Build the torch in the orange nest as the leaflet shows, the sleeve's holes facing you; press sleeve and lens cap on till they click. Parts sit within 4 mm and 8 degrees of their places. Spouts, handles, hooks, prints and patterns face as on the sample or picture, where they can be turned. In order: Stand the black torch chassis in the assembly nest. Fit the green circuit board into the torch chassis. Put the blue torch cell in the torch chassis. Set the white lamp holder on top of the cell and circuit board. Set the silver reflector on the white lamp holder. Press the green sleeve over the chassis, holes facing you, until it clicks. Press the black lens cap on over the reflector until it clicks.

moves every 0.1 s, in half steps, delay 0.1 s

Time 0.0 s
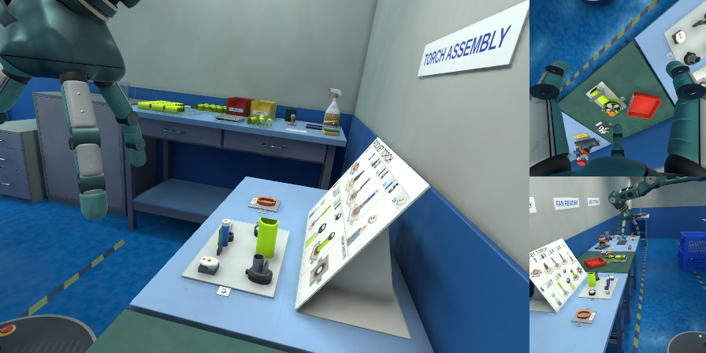C518 R453528320500600500599500517148t500416653i573542653m427542653e418450357

hold
R500494500
R500480500e500480500
R500464500e500464500
R500452500e500452500
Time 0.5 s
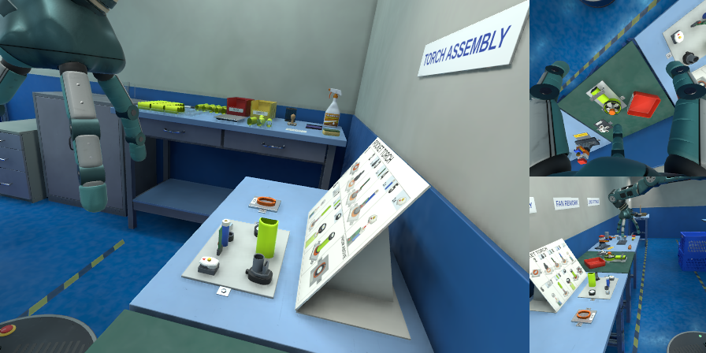C518 R453525320500600500599500517148t500416653i573542653m427542653e418448357

R498452500e500452500
R498452500e500454500
R498454502e500456500
R500462500e500460500
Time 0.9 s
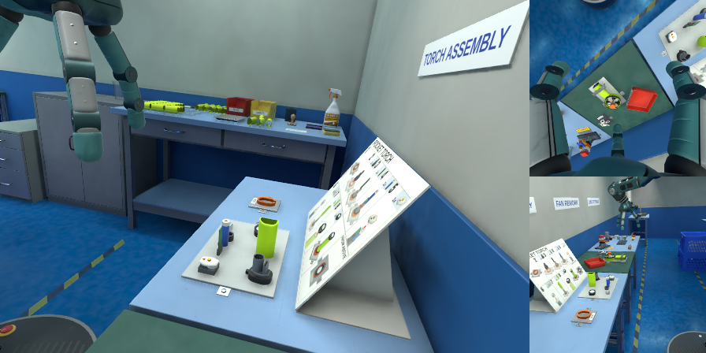C518 R453514320500600500599500517148t500416653i573542653m427542653e418438357

R500478500e498480500
hold
hold
hold
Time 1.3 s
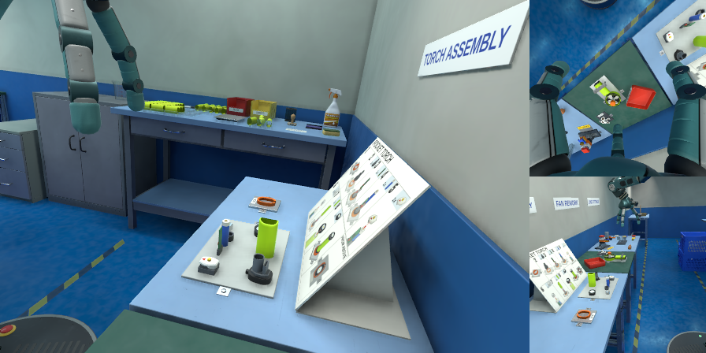C518 R453511320500600500599500517148t500416653i573542653m427542653e417433357

hold
hold
R503500506500498500500t500505500i495497500m505497500
R508500511t500511500i491495500m509495500
Rt500511500i490494500m510494500
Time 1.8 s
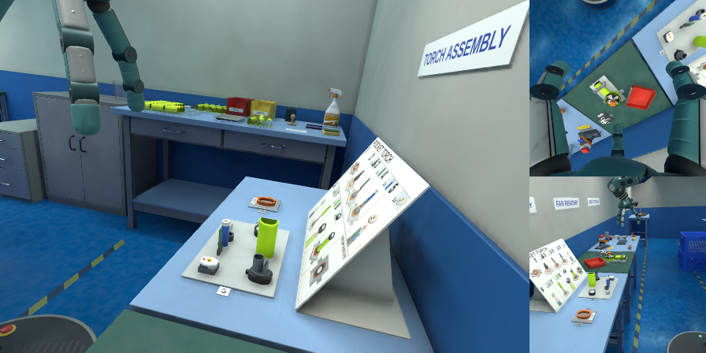C518 R453511320500600500598500517148t500417653i572541653m428541653e418433357

Rt500509500i491495500m509495500
Rt500506500i491495500m509495500
Rt500505500i491495500m509495500
Rt500506500i491495500m509495500
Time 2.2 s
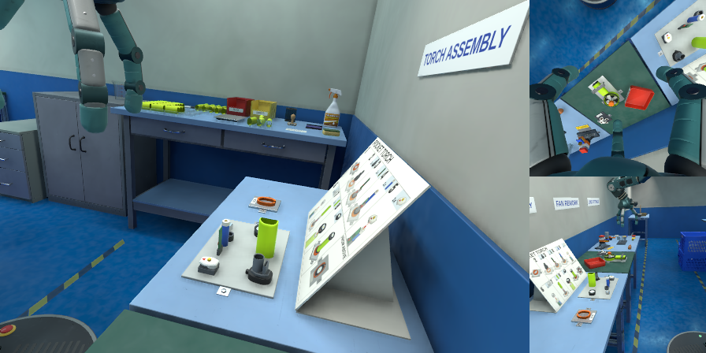C518 R454511321500600500598500518122t500430653i559534653m441534653e418433358

Rt500507500i491495500m509495500
R502504502500498500500t500508500i490494500m510494500
R505510503500498498500t500508500i490494500m510494500
R509516505498498498500t500508500i490494500m510494500
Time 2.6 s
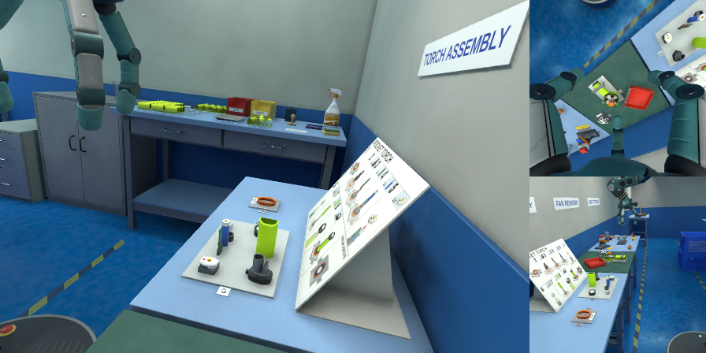C518 R454511321500600500598500518100t500438653i549528653m451528653e418434358

R513520504497496496500t500508500i490494500m510494500
R513528508497494496500t500508500i490494500m510494500
R516532510497494496500t500508500i489494500m511494500e496544517
R514540514495492495500t500511500i489494500m511494500e497560519
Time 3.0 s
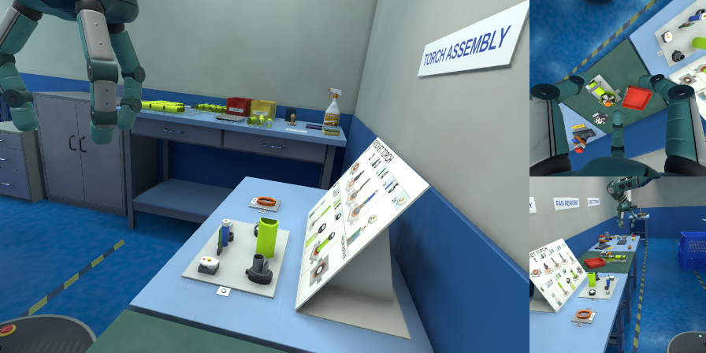C518 R456515322502600499598498521075t500448653i537521653m463521653e418439360

R514544516495492495500t500512500i489493500m511493500e489562522
R513546518495490493500t500512500i495497500m506496500e489570524
R509550523495490493500t500513499i495497499m505497499
R508550527495490493500t500513499i496498499m504498499
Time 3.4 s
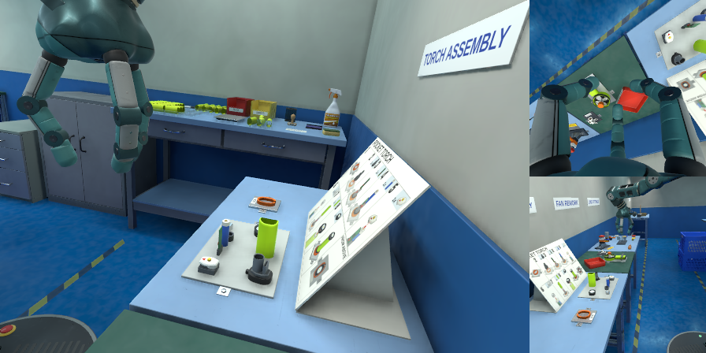C518 R459525326506600496596495527047t500462653i525514653m475514653e416453364

R503552532495488493500t500504499i493496498m506496498
R497550535493488491500t500512495i481489491m519489491
R489550538493488491500t500503500i500500501m500500501
R484546541495488491500t500507499i494497498m506497498
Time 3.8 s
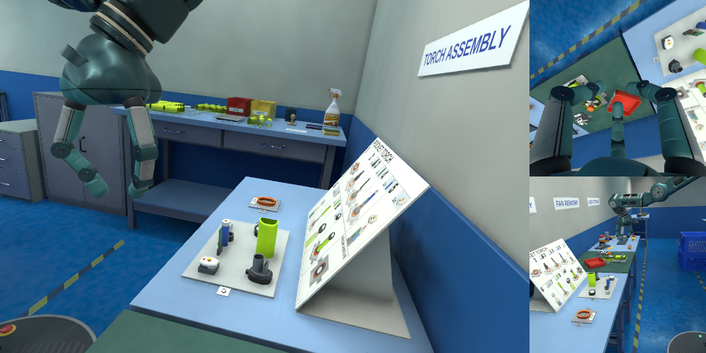C518 R460536332512599492593491535028t500473651i517510650m483510650e411470372

R476540544495488491500t500513495i488493493m512493493
R470536547495488491500t500497502i505503502m495503502
R464532546493488491500t500495503i510506504m490506504
R460526546493488491500
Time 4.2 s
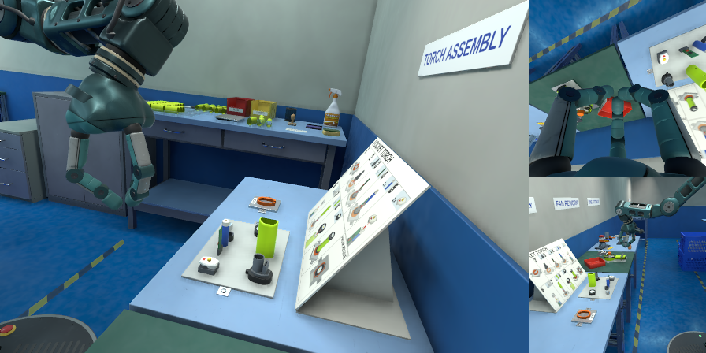C518 R456545341520597489589487544006t500484648i508505646m492504646e399486381

R454520545495488491500
R452514543495488491500
R450508542495490493500
R448504542495490493500
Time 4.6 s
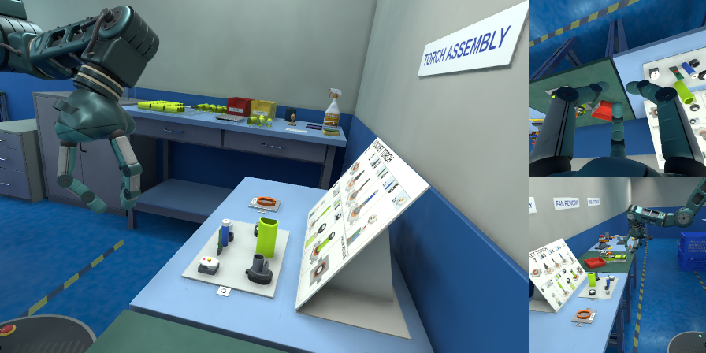C518 R446549351527595487583483553032t500476653i521512652m479512652e384499390

R447500538495490493500
R448496534497492492500
R452492529497492494500
R455490527497492494500
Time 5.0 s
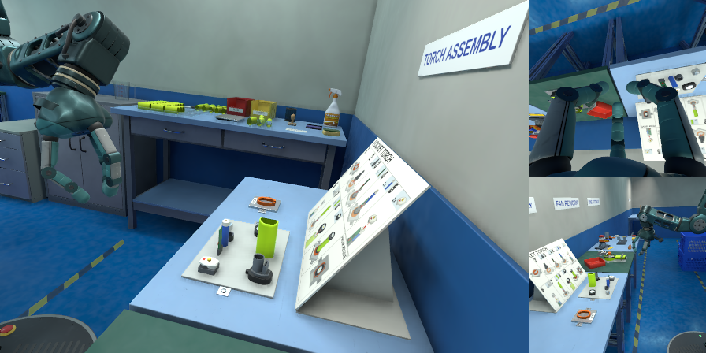C518 R435549359534593486578481559032t500476653i521512652m479512652e368506397

R461488522497494494500
R464488519497494496500
R470490517498496498500
R475492512498498498500
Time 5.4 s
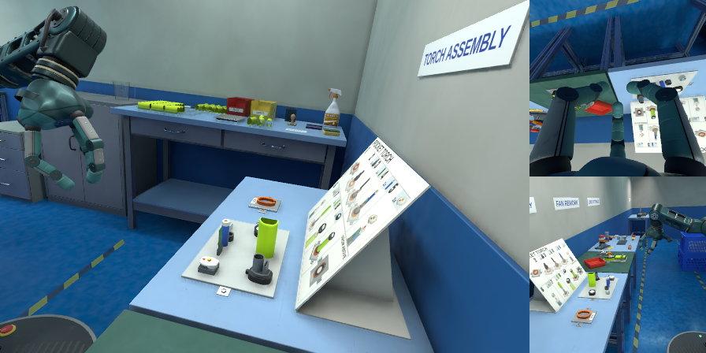C518 R426546364538591485574479563032t500476653i521512652m479512652e356508401

R483494509500498498500
R491498505
hold
R500500500
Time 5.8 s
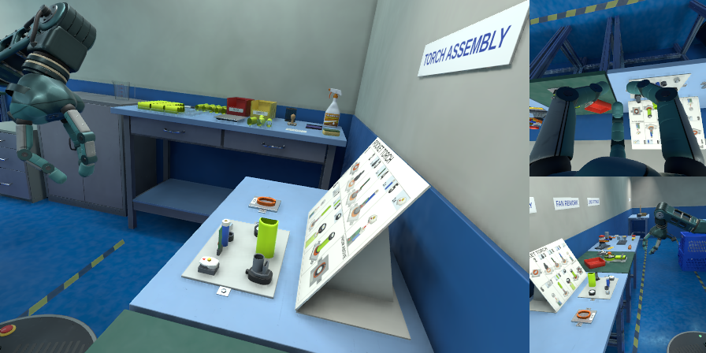C518 R422545367539591485573479565032t500476653i521512652m479512652e352509402

hold
hold
B502500501
B511500503
B523500508
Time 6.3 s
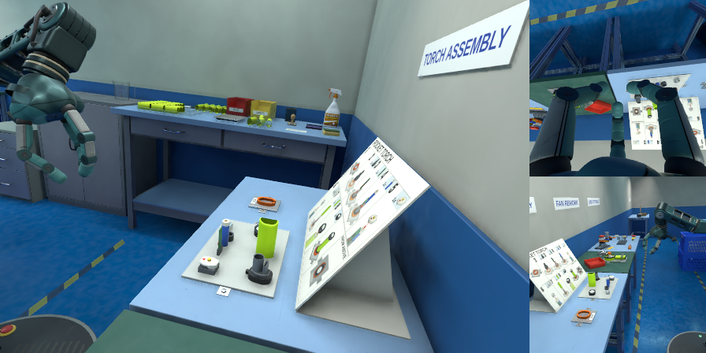C518 R423545367539591485573479565032t500476653i521512652m479512652e352509402

B536500512
B546501516
B556501519
B561501520
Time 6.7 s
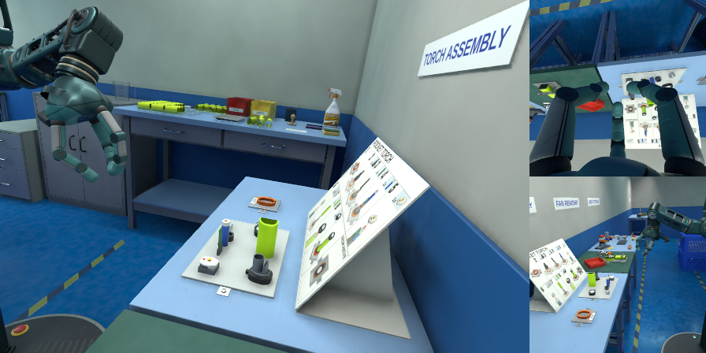C518 R437545372540591487571478567032t500476653i521512652m479512652e365509405

B564501521
B564501522
B562501521
B557501519
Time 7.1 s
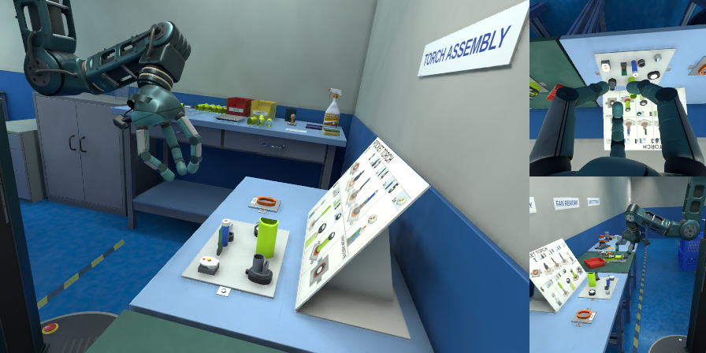C518 R466545385541591489567479571032t500476653i521512652m479512652e392509413

B549501516
B539501513
B527501509
B515500504
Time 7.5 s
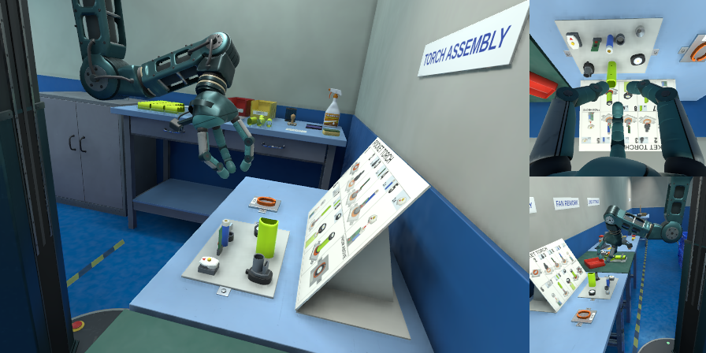C518 R488546396541591491563479575032t500476653i521512652m479512652e412509421

hold
hold
hold
hold
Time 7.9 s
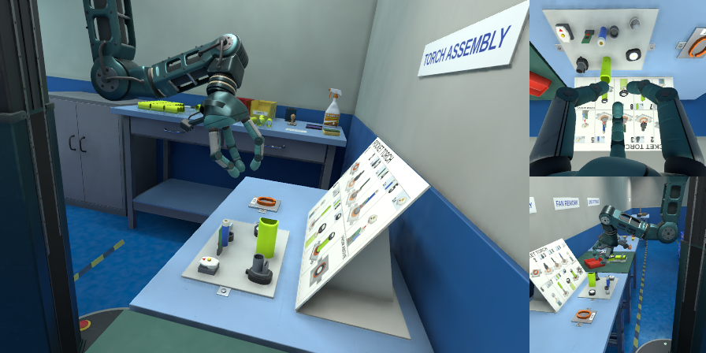C518 R491545398541591491563479575032t500476653i521512652m479512652e416509422

hold
hold
hold
hold
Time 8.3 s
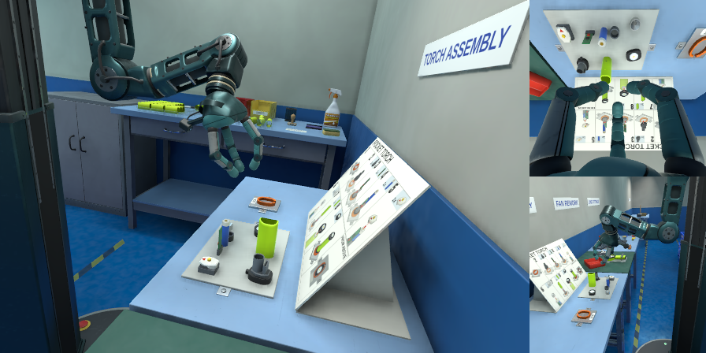C518 R491545398541591491563479575032t500476653i521512652m479512652e416509422

hold
R504506490498494502500t500502499i498499499m502499499
R510516480496488506500t500506498i494496498m506496498
R514526468494482512500t500502500i498499500m502499500
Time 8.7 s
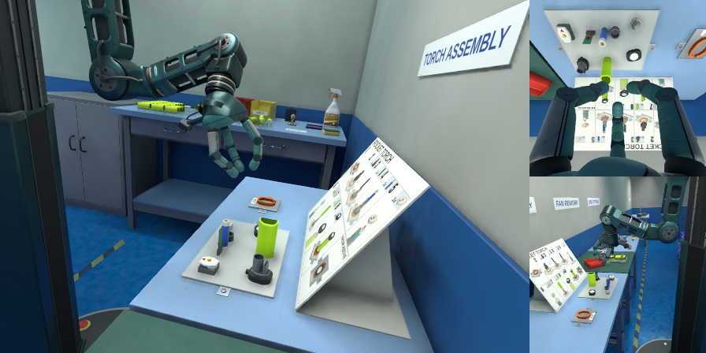C518 R491546397541591492561479576032t500476652i521512652m479512652e416509422

R518532458494478514500t500504499i495497498m505497498
R520534454492472516500t500497501i503501501m497502501
R518536456492468516500
R518534458492468516500m497502502
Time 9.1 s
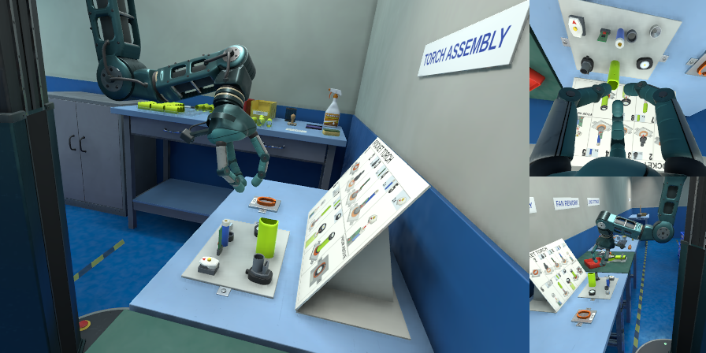C518 R495552389533594494549489586023t500480651i517510651m483510651e421508420

R518532458494468516500
R516532460494468516500
R516532460494468516500
R516530462496468516500
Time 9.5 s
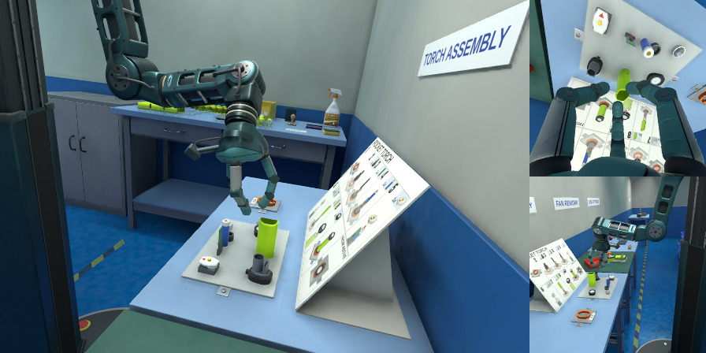C518 R498560380522598496528498596030t500477652i520511652m480512653e427507418

R516528462498468516500
R516528464498468516500
R516528464498468514500
R516526466500470514500
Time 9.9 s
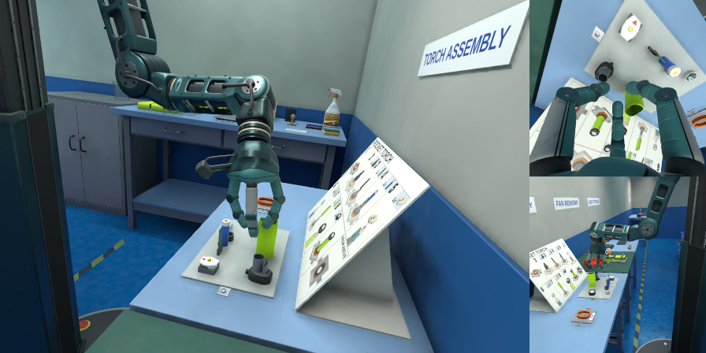C518 R501566372510599498504501600030t500477652i520511652m480511653e434505413

R514522468502472512500
R510516476500480508500
R506514486500488504500
R502506494500494502500
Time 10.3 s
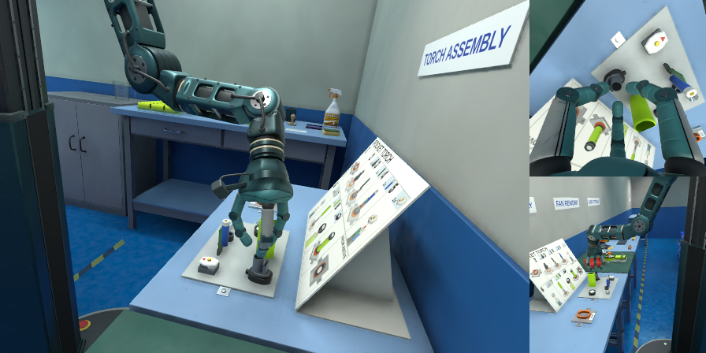C518 R504571365501600500484500599030t500477652i520511652m480511653e441502409

hold
R500500500
hold
hold
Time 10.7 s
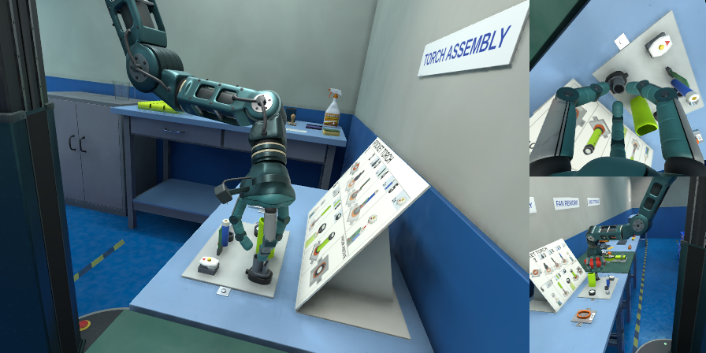C518 R504572365500600500481500598030t500477652i520511652m480511653e442501408

R500514502500498500500
R498526504
R498526504500498500500
R500518502
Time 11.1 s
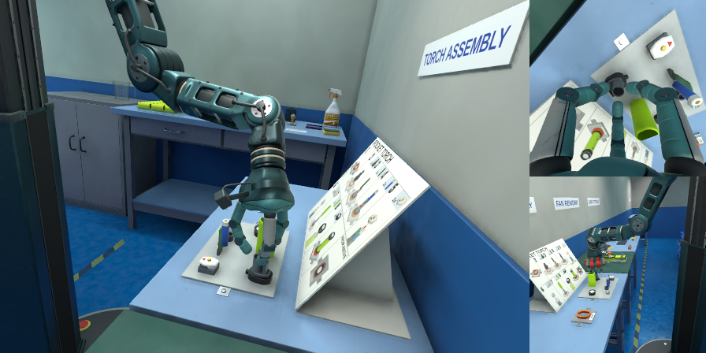C518 R504575365500600500480500598030t500477652i520511652m480511653e442501408

hold
R500502500
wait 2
R500500500t500504501i497498501m505497500
Rt500504501
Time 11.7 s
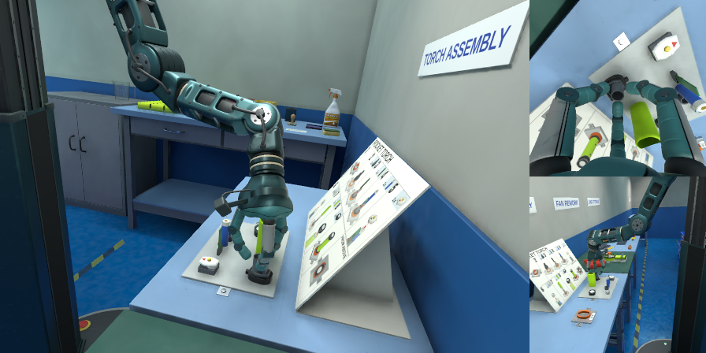C518 R504578365500600500479500598030t500477652i520511652m480511653e443501408

Rt500505500i496498500m505497500
Rt500506500i495497500m505497500
Rt500506500i495497500m505497500
Rt500501500i495497500m501499500
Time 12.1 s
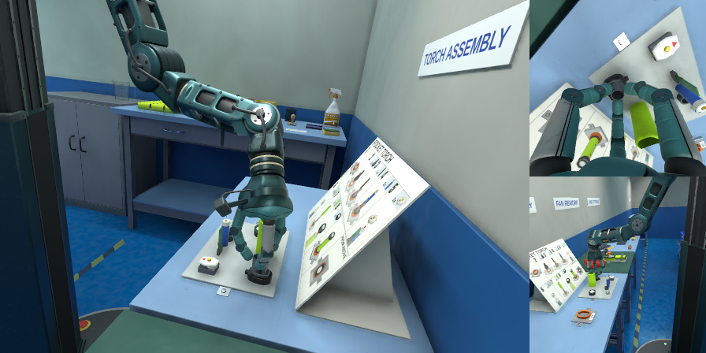C518 R504578365500600500479500598019t500482653i516509653m485509653e443501408

Rt500504497i496497497m505497497
Rt500508495i491495494m511494493
Rt500513494i487492492m515491491
Ri486492492
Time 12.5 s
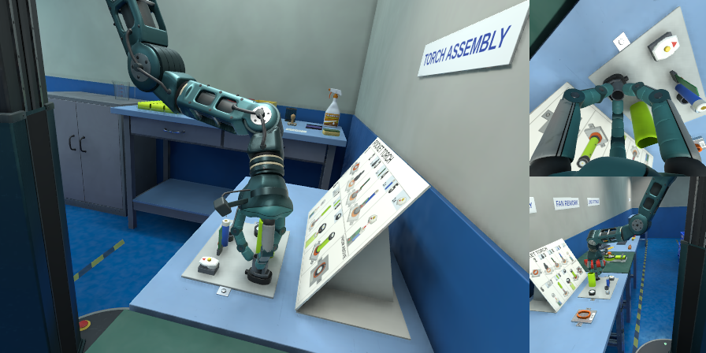C518 R504578365500600500479500598016t500483653i515508653m486508653e443501408

hold
hold
R504484500500502500500
R508470502500506498500
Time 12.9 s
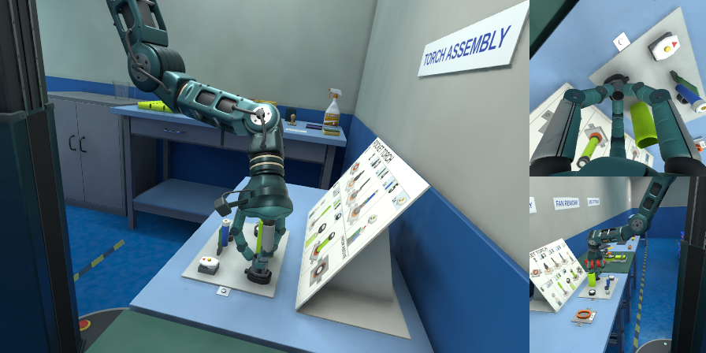C518 R504578365500600500479500598015t500484653i514508652m487508652e443501408

R518464504498516498500
R524466508498524498500
R532468512500530498500
R530474516500536496500
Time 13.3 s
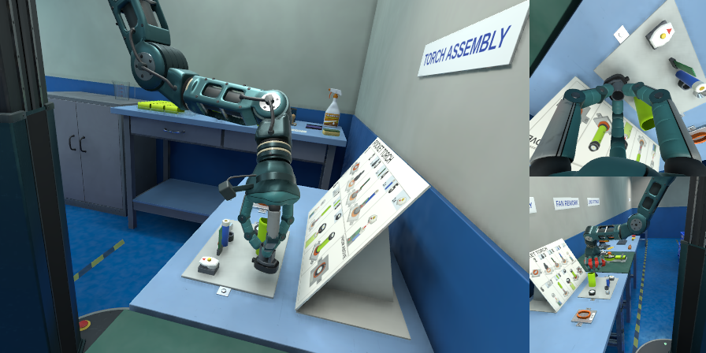C518 R508571366501600499490501599015t500484653i514508652m487508652e445500408

R528478518500536496500
R524482520502536496500
R522484520502536498500
R520488522502536498500
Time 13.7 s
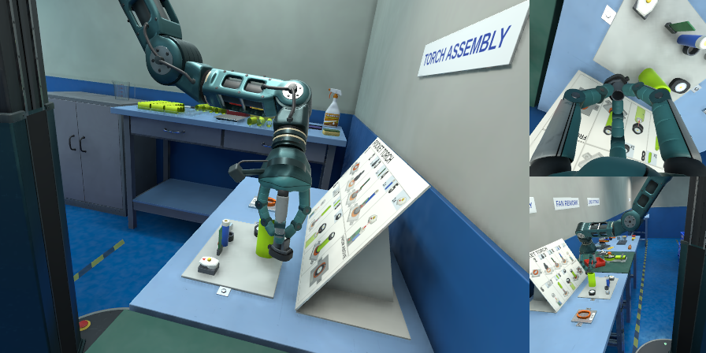C518 R514566370504600499517500599015t500484653i514508652m487508652e453496408

R518490524502536496500
R516492524502538496500
R514494526502536498500
R510496526502536498500
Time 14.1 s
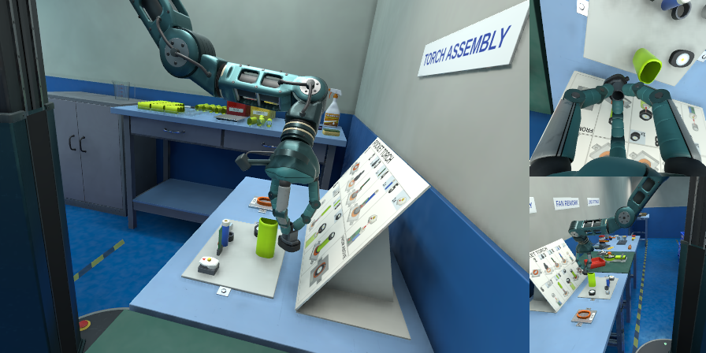C518 R518564375507600498543499590015t500484653i514508652m487508652e459492409

R508496526504536498500
R508498528504536496500
R508498530504536498500
R506500532504536498500
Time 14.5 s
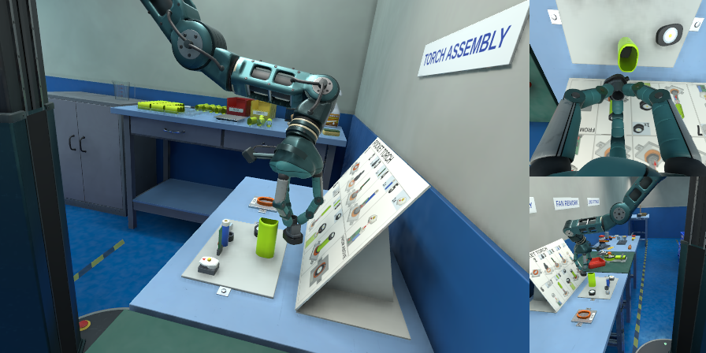C518 R520563381508600498566496575015t500484653i514508652m487508652e465488410

R506500532504536498500
R504502532504536498500
R502502534504536498500
R500504534506536500500
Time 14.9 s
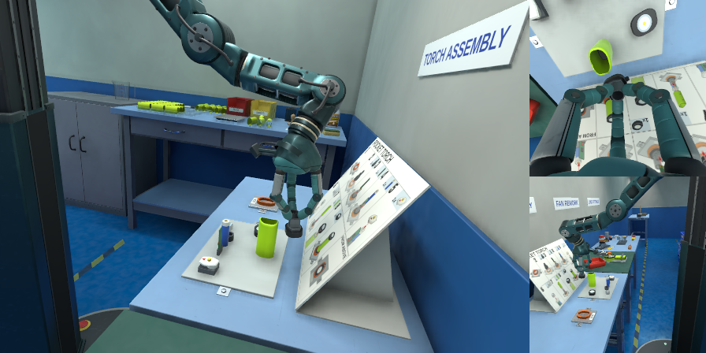C518 R521563388509600499584493554015t500484653i514508652m487508652e469484411

R500504534506538500500
R498504536506538500500
R498504538506536500500
R498504538506536500500
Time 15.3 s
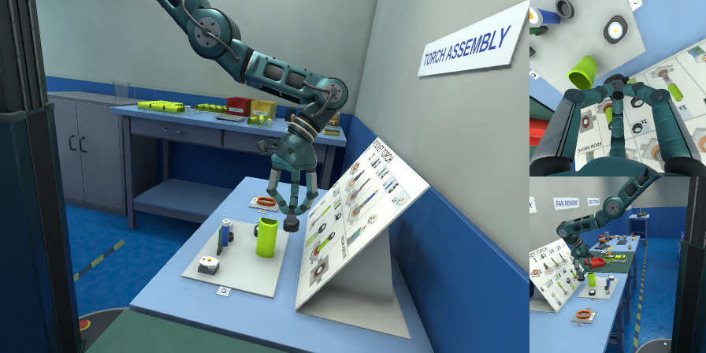C518 R521564395510600499595491529015t500484653i514508652m487508652e471482411

R496506538504536500500
R496506540504536500500
R494506542506536502500
R494506542506536502500
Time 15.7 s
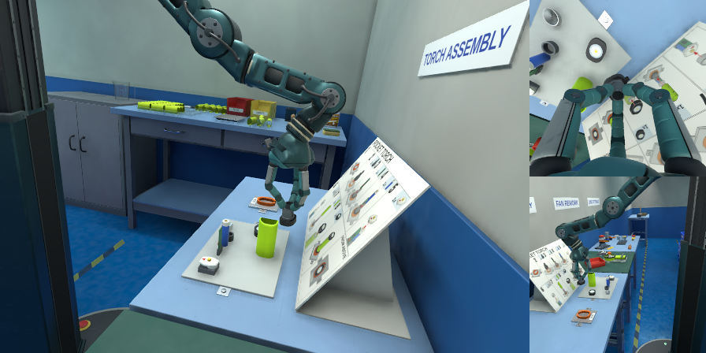C518 R520565404509600500600491502015t500484653i514508652m487508652e472482413

R494508542504536502500
R494508542504536502500
R492506544504536502500
R492506546504538502500
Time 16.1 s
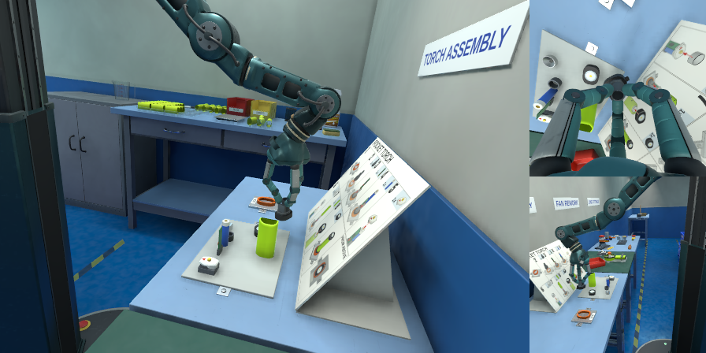C518 R519567413508600501596493475015t500484653i514508652m487508652e471483415

R490506546504538504500
R490506546504536504500
R492508548504536504500
R492508548504536502500
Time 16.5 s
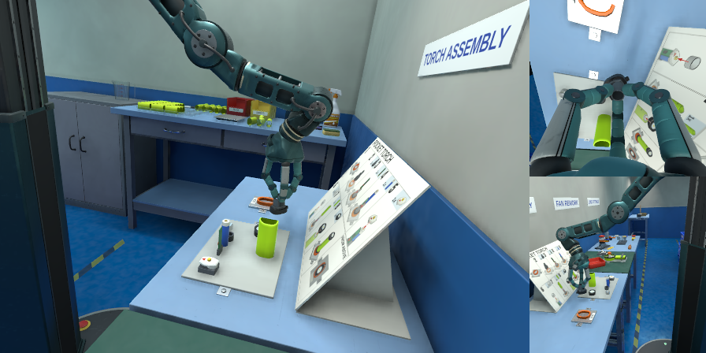C518 R517568423505600501586496449015t500484653i514508652m487508652e467487418

R490506548502536502500
R490506550502536504500
R490504552502538504500
R490504554500538504500
